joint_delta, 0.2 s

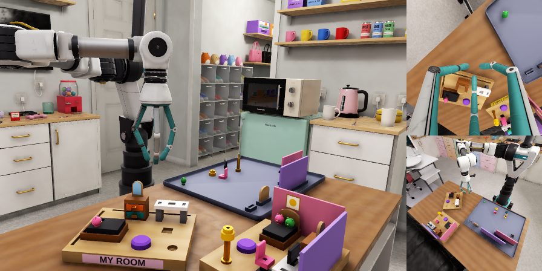R joints 110 69 -98 128 96 -91 35, 492 -307 144, 1 0 -100, 92 40 0, 30, tips 0 -22 200, 18 11 199, -19 11 200. Torso joints 266. Base. Camera 1124 -841 374, -64 74 -20, 75 66 3

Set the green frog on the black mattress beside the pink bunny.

R498474504534505508425499t500500500i500500500m500500500 B500500500
